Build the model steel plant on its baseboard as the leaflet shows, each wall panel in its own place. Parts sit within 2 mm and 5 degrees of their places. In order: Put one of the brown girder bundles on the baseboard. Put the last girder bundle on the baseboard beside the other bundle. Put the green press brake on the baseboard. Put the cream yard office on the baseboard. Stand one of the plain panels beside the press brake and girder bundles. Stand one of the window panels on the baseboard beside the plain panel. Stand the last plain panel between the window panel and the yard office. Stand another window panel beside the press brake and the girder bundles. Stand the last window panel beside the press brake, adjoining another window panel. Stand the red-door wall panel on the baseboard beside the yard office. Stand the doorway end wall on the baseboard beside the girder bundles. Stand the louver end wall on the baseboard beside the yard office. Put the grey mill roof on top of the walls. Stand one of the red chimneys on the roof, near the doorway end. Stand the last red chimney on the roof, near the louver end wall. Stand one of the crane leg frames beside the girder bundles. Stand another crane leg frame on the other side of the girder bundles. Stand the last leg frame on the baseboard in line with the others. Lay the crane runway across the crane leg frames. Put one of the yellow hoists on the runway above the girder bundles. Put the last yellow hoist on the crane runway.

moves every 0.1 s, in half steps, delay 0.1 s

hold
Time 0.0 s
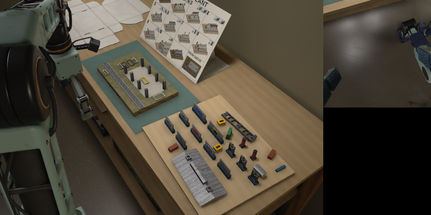C547 R439653400501600500556499417138e454561316

hold
hold
Re510500501
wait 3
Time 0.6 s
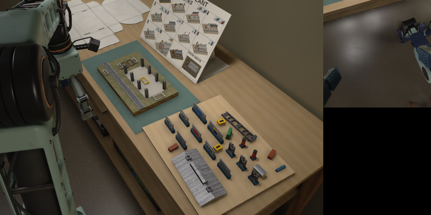C547 R439653400501600500556499417138e455561316

hold
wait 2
B501503500
B502507500
B502511500
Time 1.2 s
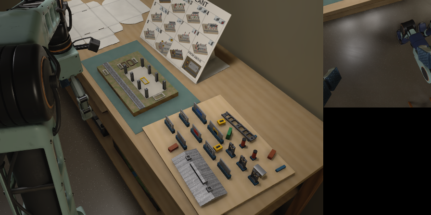C547 R439653400501600500556499417138e455561317

B503516500
B505520500
B506524500
B506527500
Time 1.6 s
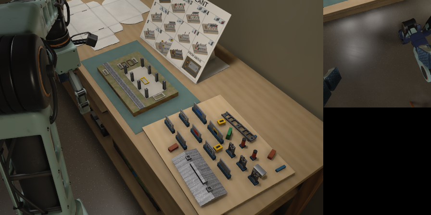C547 R436652406501600500556500417138e453561323

B506530500
B507532500
B508534499
B509536499
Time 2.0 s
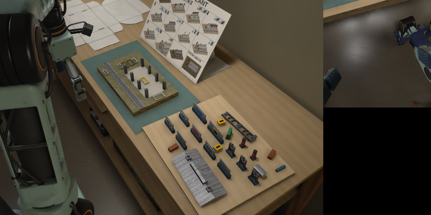C547 R432653418501600500556499417138e448561335

B509537500
B509538500
B508538500
B508537500
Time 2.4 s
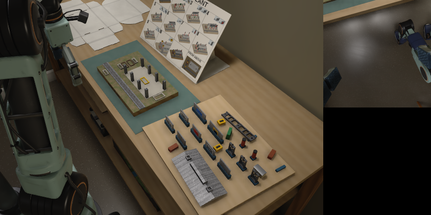C547 R426653434501600500556499417138e442561351

B508535500
B508534500
B507531500
B506529499
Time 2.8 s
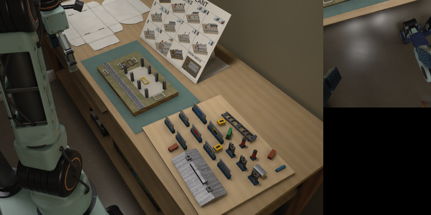C547 R420653449501600500556499417138e437561366

B506525499
B505522500
B504518500
B503514500
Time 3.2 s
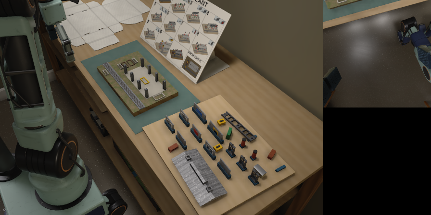C547 R416653460501600500555499417138e433561376

B502510500
hold
hold
hold
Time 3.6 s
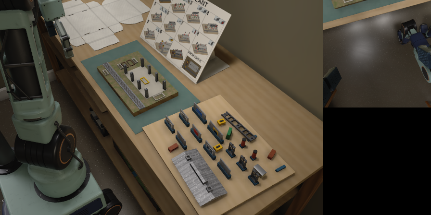C547 R415653464501600500555499417138e431561381

hold
hold
hold
hold
R500492500e500492500
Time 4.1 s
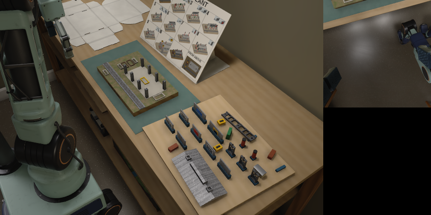C547 R415653464501600500555499417138e431561381

R500476500e500476500
R500462500e500462500
R500452500e499456499
R500446500e500456497
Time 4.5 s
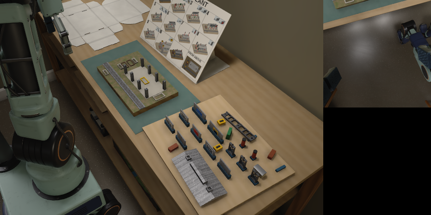C547 R415648464501600500555499417138e431556381

R500450500e501458499
R501458501e500458500
R500460500e499458501
R500458500e500458500
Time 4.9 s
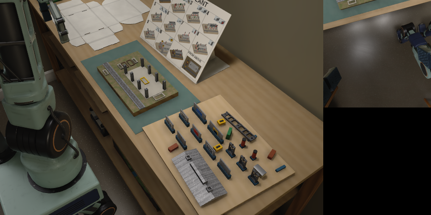C547 R415637464501600500555499417138e431547380

R500460500e500460500
R500466500e501460501
R500480500e501468504
hold
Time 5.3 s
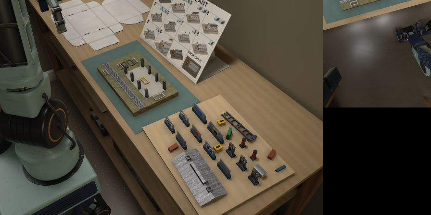C547 R415628464501600500555499417138e431538380

hold
hold
hold
hold
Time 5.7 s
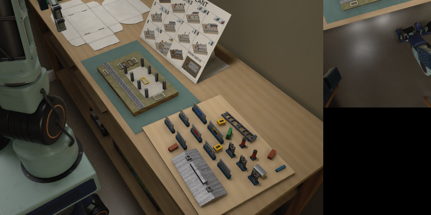C547 R415628464501600500555499417138e431536381

E496509
E485532
E470565
E457593
E452606
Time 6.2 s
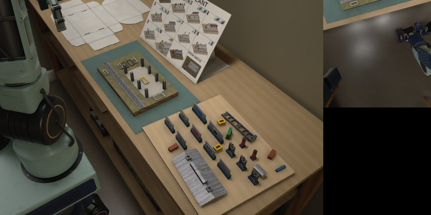C547 R415628464501600500555499417138e431536381

E455597
E468569
hold
hold
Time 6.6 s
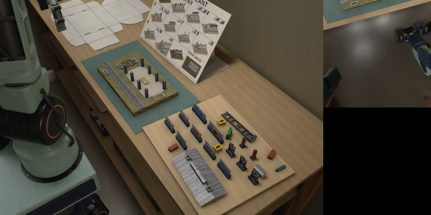C547 R415628464501600500555499417138e431536381

hold
hold
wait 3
R502500501
R508502507499498502500
